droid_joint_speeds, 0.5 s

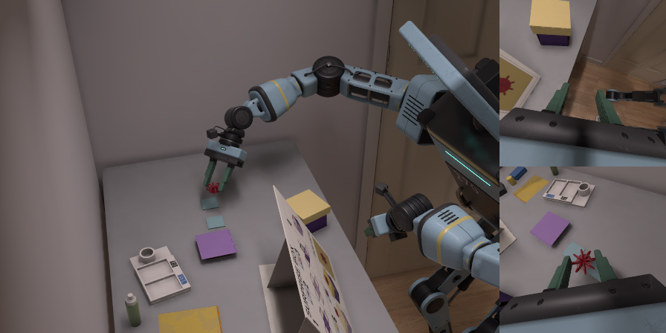R joints -43 126 60 65 136 -41 135, 714 -416 890, 57 40 -71, 57 -82 0, 43. L joints 131 33 -99 119 -77 43 -13, 409 -29 904, -6 -64 -76, -100 9 1, 50. Torso joints 327. Base. Camera 1202 981 1993, -32 -75 -58, -91 41 -3

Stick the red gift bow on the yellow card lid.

[0.56, 0.01, -0.30, 0.79, -0.34, 0.16, 0.68, 0.63, 0.00, 0.00, 0.00, 0.00, 0.00, 0.00, 0.00, 0.55, 0.000, 0.000, 0.000, 0.000]
